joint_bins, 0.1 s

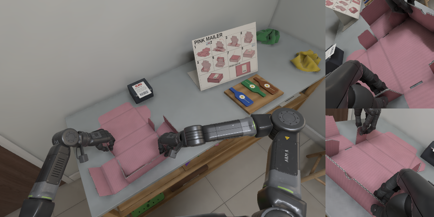R joints 104 59 -98 124 64 -50 60, 479 -137 806, -8 25 -97, 95 32 0, 0, tips 17 38 124, 25 53 126, 6 49 122, -10 43 56, -22 42 51. L joints 97 23 -82 57 112 -69 -54, 641 74 810, 1 0 -100, -12 99 0, 1, tips 15 -37 125, 25 -53 126, 7 -54 126, -10 -40 66, -21 -39 60. Torso joints 154. Base. Camera 164 -11 1561, 56 -26 -78, -50 -86 -8

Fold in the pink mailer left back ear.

128 128 128 128 128 128 128 0 128 128 128 128 128 128 128 128 128 128 128 128 128 128 128 128 128 128 128 128 128 128 0 129 122 125 127 131 126 128 130 126 128 128 127 128 128 127 128 128 128 128
